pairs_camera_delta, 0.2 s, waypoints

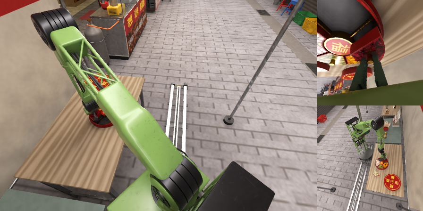R -503 47 1146, -35 25 90, -76 48 -43, 17. Base. Camera 1782, 0 -66 -75

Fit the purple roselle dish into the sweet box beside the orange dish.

position x=+0 y=+8 z=+9 rotation rx=+0.4 ry=-0.3 rz=-0.3 grip=-17 | base forward=+0 left=+0 turn_left=+0.0
